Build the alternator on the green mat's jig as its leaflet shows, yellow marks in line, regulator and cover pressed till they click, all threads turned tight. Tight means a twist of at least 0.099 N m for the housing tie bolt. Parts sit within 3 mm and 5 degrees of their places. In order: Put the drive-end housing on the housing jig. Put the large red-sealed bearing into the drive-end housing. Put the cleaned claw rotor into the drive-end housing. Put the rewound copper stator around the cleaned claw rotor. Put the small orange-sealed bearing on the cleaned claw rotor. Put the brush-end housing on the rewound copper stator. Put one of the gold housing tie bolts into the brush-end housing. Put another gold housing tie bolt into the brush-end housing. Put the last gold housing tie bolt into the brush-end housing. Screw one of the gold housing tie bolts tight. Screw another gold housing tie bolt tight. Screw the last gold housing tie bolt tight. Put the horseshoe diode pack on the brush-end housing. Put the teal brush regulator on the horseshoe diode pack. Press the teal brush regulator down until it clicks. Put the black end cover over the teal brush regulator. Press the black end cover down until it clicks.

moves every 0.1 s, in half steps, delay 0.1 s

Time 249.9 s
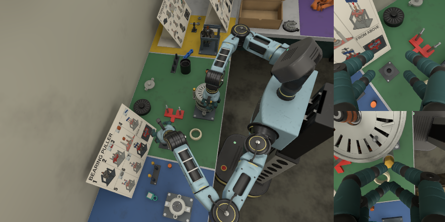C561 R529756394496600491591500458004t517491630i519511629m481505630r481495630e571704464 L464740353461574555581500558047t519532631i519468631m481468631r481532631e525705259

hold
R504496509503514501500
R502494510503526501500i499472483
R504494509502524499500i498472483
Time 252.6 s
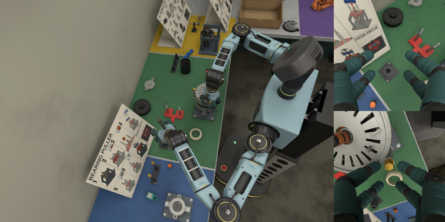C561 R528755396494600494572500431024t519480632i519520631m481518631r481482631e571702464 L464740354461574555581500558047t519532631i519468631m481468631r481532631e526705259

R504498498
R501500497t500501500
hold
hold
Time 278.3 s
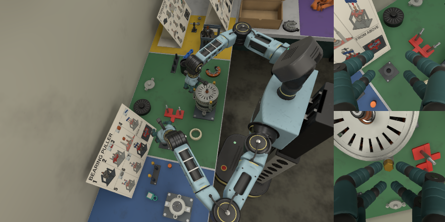C561 R506755424493600505442500418021t518481630i519519630m481512631r481486631e572702466 L464740354461574554581500558047t519532631i519468631m481468631r481532631e526705258

Rr500497500
R501498497501476502500
R500494491500434500500
R499494485500396500500
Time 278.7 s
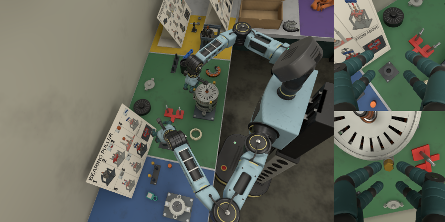C561 R506755424492600504449500414021t518481630i519519631m481518631r481482631e573702466 L464740354461574554581500558047t519532631i519468631m481468631r481532631e526705259

R500494482500376500500
R502498481500368500500t500500501
R505498482500366500500
R510500484500366500500
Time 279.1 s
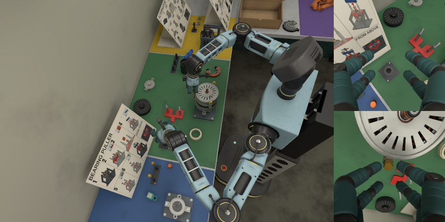C561 R505754421492600498520500402021t518481631i519519631m481519631r481482631e572703466 L464740354461574554581500558047t519532631i519468631m481468631r481532631e526705259

R515500484498366501500
R516500488498366501500
R519498489500366500500
R521498492500368500500
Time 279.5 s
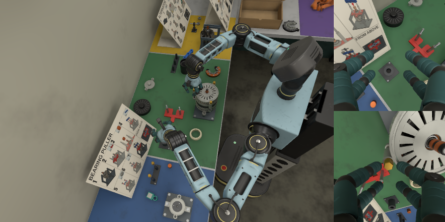C561 R507754418496600492584499446021t518481631i519519631m481519631r481482631e572704466 L464740354461574554581500558047t519532631i519468631m481468631r481532631e526705259

R522498496500368500500
R522500500500366500500
R522500505500366500500
R520500510500366500500
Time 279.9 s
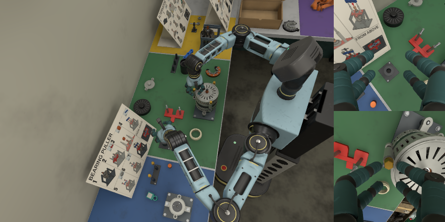C561 R511754417503600492597499523021t518481631i519519631m481519631r481482631e572705465 L464740354461574554581500558047t519532631i519468631m481468631r481532631e526705259

R519498513500366500500
R516498515500366500500
R512498516500366500500
R509500518500368500500
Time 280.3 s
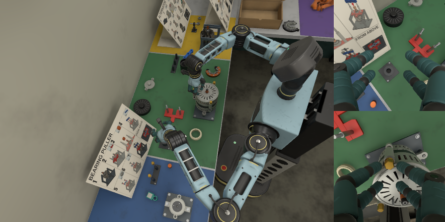C561 R513754419508600496550499586021t518481631i519519631m481519631r481482631e572705465 L464740354461574554581500558047t519532631i519468631m481468631r481532631e526705259

R508502521500368500500
R503504521500366500500t500506500i500495500m500496500r500504500
R499504521500366500500
R497504517500390500500t500506499i500495500m500496500r500504500
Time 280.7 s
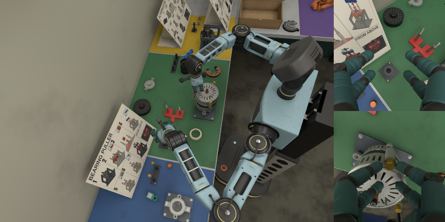C561 R514755423508600503473499596016t518484631i519517631m481517631r481483631e572705465 L464740354461574554581500558047t519532631i519468631m481468631r481532631e526705259

R500502509500434500500t500506500i500495500m500496500r500504500
Rt500501500i500501500m500496500r500504500
Ri500501500m500496501r500504501
Rm500496500r500504500
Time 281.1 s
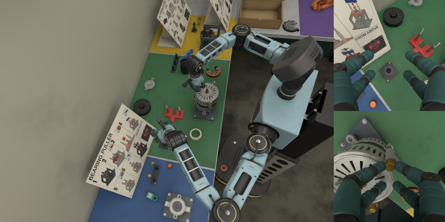C561 R513755424506600506438499579012t519488632i519516632m481513631r481488631e572705465 L464740354461574554581500558047t519532631i519468631m481468631r481532631e526705259

Rm500495500r500505500
R503500501500502500500m500494500r500505500
Rr500505500
R504500498500524500500t500504499i500494498m500496498r500504498
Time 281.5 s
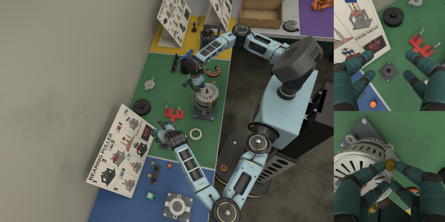C561 R513755424507600506439500579012t519487631i519516632m481507631r481493631e572705465 L464740354461574554581500558047t519532631i519468631m481468631r481532631e526705259

R507500492500566500500t500510496i500485494m500488493r500512493
R509500487500602500500t500515493i500477489m500480488r500520488
R508498483500624500500t500516492i500476488m500479487r500521487e501496497
R504498480500630500500e500500500
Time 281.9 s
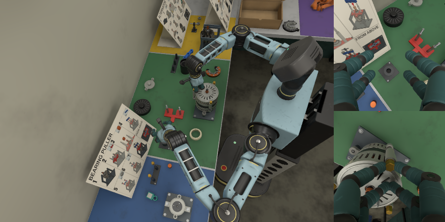C561 R514755423508600503475500597008t518489631i519513631m481505630r481495630e572706465 L464740354461574554581500558047t519532631i519468631m481468631r481532631e526705259

R500498482500634500500e498498496
R497498484500634500500
R495498485500634500500
R491498486500634500500
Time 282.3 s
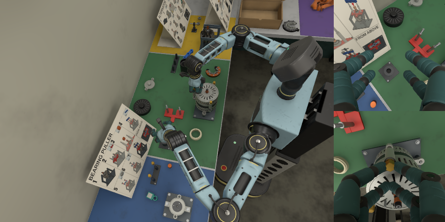C561 R513755419508600496552499586008t518489630i519513631m481505630r481495630e572705465 L464740354461574554581500558047t519532631i519468631m481468631r481532631e526705259

R489498490500634500500
R488498493501634502500
R487498495501634502500
R487498500501634502500
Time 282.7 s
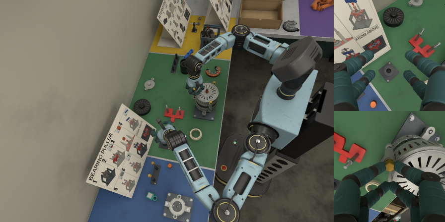C561 R510755417503600492598499522008t518489631i519513631m481505630r481495630e572705465 L464740354461574554581500558047t519532631i519468631m481468631r481532631e526705258

R486498504498634501500
R486498507498634501500
R487498510500634500500
R491498513501634502500
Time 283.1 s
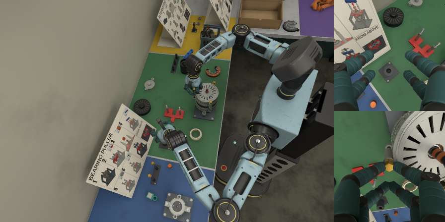C561 R507755418496600492584499445008t518488631i519512630m481505630r481495630e572705466 L464740354461574554581500558047t519532631i519468631m481468631r481532631e526705258

R494498516501634502500
R497496517501634502500
R500498520500634500500
R504498518500634500500
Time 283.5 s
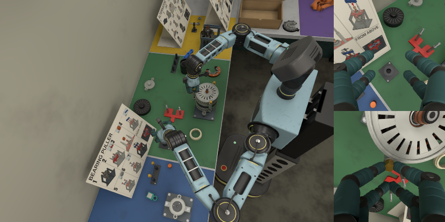C561 R505755421491600498519500402008t518488631i519512630m481505630r481495630e573704466 L464740354461574554581500558047t519532631i519468631m481468631r481532631e526705258

R509496518500634500500
R510496515500610500500t500508497i500489496m500489495r500511495
R509496509501568502500t501500500i500501500m500501500r500501500
R505494502t500498500i500502500m500502500r500498500
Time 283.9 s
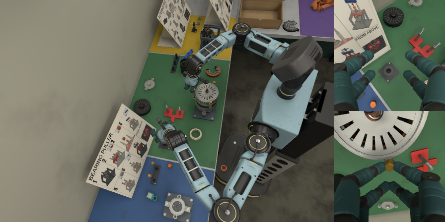C561 R506755424493600504448500414009t518488631i519513631m481506630r481494630e573703466 L464740354461574554581500558047t519532631i519468631m481468631r481532631e526705258

R504496500t500496500i500504500m500504500r500496500
Rt500494500i500506500m500509500r500490500
Rt500494499i500504500m500509500r500490500
Rt500498500i500502500m500508500
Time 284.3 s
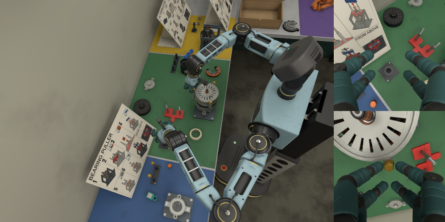C561 R506755424492600505442500418019t518482631i519518631m481512631r481488630e573703466 L464740354461574554581500558047t519532631i519468631m481468631r481532631e526705258

Rr500495500
R503498501500492500500
R499496494500452500500
R498494487500406500500
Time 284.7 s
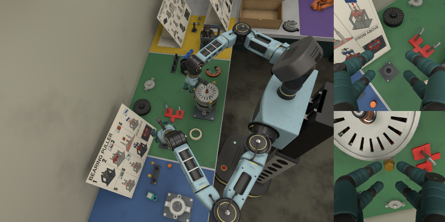C561 R506755424492600505445500416021t518481631i519519631m481518631r481482631e573703466 L464740354461574554581500558047t519532631i519468631m481468631r481532631e526705259

R498494481500372500500
R501496479500360500500
R506498480500356500500
R511498481500356500500
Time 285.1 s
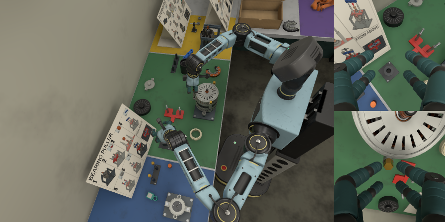C561 R505754421491600498515500401021t518481631i519519631m481518631r481481631e573704466 L464740354461574554581500558047t519532631i519468631m481468631r481532631e526705259

R515498484500354500500
R518500487500354500500
R519500489500354500500
R523500493500356500500
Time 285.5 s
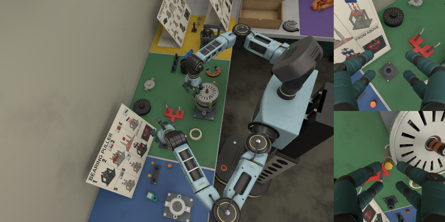C561 R507754418496600492586500449021t518481631i519519631m481518631r481481631e572705466 L464740354461574554581500558047t519532631i519468631m481468631r481532631e526705259

R523498498500356500500
R523498502500356500500
R523498507500354500500
R522500509500354500500
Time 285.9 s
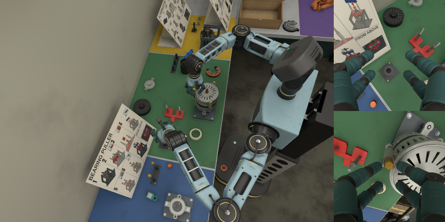C561 R511754417503600492595500532021t518481631i519519631m481518631r481481631e572706465 L464740354461574554581500558047t519532631i519468631m481468631r481532631e526705259

R518500516500354500500
R515500517500356500500
R509498520500356500500
R508498521500356500500
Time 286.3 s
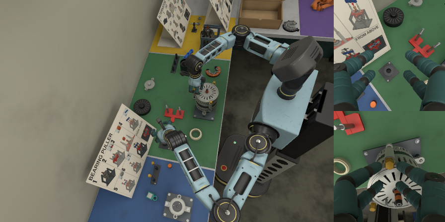C561 R514754420508600497536500593021t518481631i519519631m481518631r481481631e572706465 L464740354461574554581500558047t519532631i519468631m481468631r481532631e526705259

R501498522500354500500
R498500523502354499500
R494502520502354499500
R491502518500356500500t500505500i500496500m500496500r500504500
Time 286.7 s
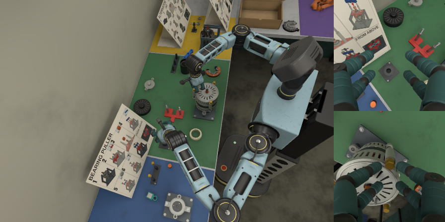C561 R513754424507600505451499587021t518481631i519519631m481518631r481481631e572705465 L464740354461574554581500558047t519532631i519468631m481468631r481532631e526705259

R486504513500356500500
R485504510500364500500t500505500i500496500
R489502505500404500500t500505500i500495500m500496500r500504500
R495500503500450500500t501500500i500501500
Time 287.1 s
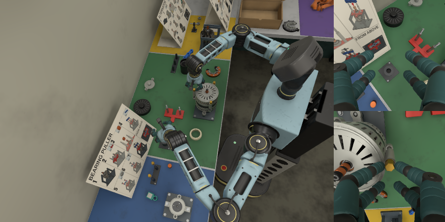C561 R511755426502600509403500523013t518486631i519515631m481515630r481485631e572705466 L464740354461574554581500558047t519532631i519468631m481468631r481532631e526705259

R501500502t500499500i500501500m500496501r500504501
Rm500496501r500504501
Rm500496501r500504501
R503500501500502500500m500495500r500505500
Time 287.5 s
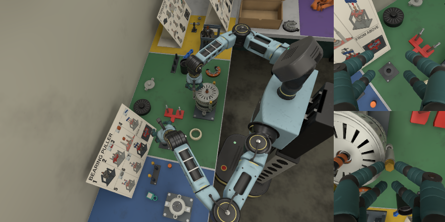C561 R510755426500600509400500509014t518486631i519516631m481510631r481489631e572705466 L464740354461574554581500558047t519532631i519468631m481468631r481532631e526705259

Rm500494500r500506500
R504500500500510500500t500507498i500490497m500491496r500509496
R511500499500548500500t500513495i500481493m500483491r500517491
R516500497500592500500t500518492i500475488m500477486r500523486
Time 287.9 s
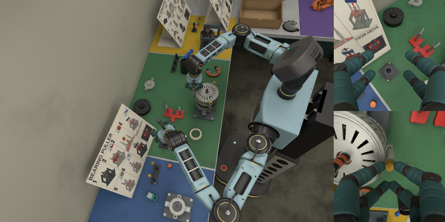C561 R510755426501600509401500514010t518487631i519514631m481506631r481494631e572705465 L464740354461574554581500558047t519532631i519468631m481468631r481532631e526705259

R518500491500624500500e496500495
R518498487501640502500e499500498
R517498485501644502500e499500498
R514498482500646500500e499504498
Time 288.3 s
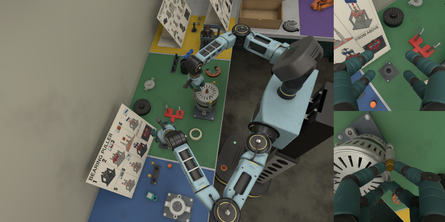C561 R513755424506600506435500576008t518489630i519513631m481505631r481495631e572705465 L464740354461574554581500558047t519532631i519468631m481468631r481532631e526704259

R508498481500644500500e499504498
R506498480500644500500
R501498479500646500500
R498498481500646500500
